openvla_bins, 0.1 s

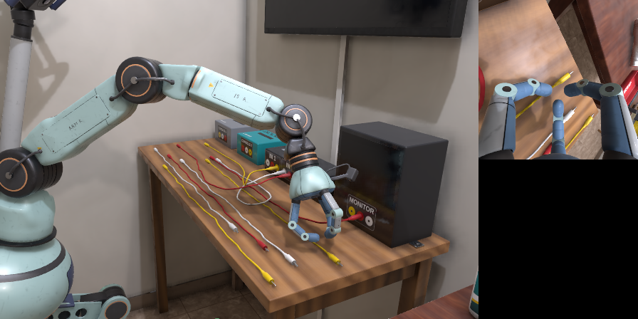R 177 162 800, 24 95 -21, -59 -4 -81, 22, tips 0 -19 133, 16 9 132, -16 9 133. Base. Camera 436, 1 -95 -31

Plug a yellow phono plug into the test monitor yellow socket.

128 128 128 128 128 128 40 128 128 128 128 128 128 128 128 128 128 128 128
